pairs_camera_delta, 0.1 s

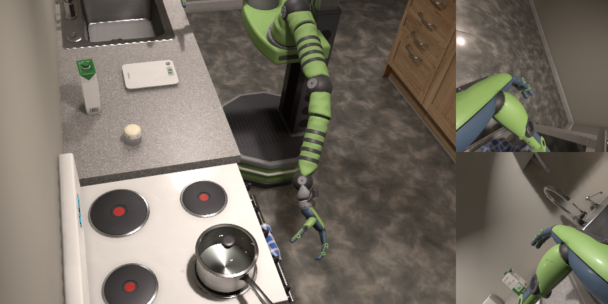R -258 -672 2191, -23 67 -70, -93 -37 -4, 118, tips 15 -28 141, 23 110 144, 6 110 144. L 282 348 1801, -41 81 -42, -80 -54 -27, 109, tips 15 21 143, 23 -103 144, 6 -103 143. Camera 2214, 7 -70 -71

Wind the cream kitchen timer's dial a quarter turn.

R: position x=+0 y=+0 z=+0 rotation rx=-0.1 ry=+0.0 rz=+0.0 | L: position x=-3 y=+0 z=+2 rotation rx=+0.5 ry=+8.5 rz=-2.8 grip=+1 thumb thumb_x=+0 thumb_y=+1 thumb_z=-1 index index_x=+0 index_y=-1 index_z=+0 middle middle_x=+0 middle_y=-1 middle_z=+0
